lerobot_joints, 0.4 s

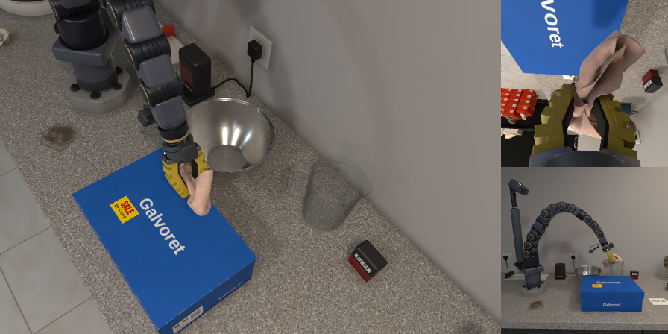R joints 51 12 -1 22 3 11 -4, 338 -405 1149, 27 -31 -91, 75 66 0, 8. Camera 436 -775 1733, 0 59 -81, 99 11 8
{"j1.pos": 51.0, "j2.pos": 12.1, "j3.pos": -0.6, "j4.pos": 21.9, "j5.pos": 2.7, "j6.pos": 10.6, "j7.pos": -3.7, "grip.pos": 9}

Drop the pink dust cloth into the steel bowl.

{"j1.pos": 43.2, "j2.pos": 9.4, "j3.pos": -0.7, "j4.pos": 26.2, "j5.pos": 3.8, "j6.pos": 8.1, "j7.pos": -4.7, "grip.pos": 9}
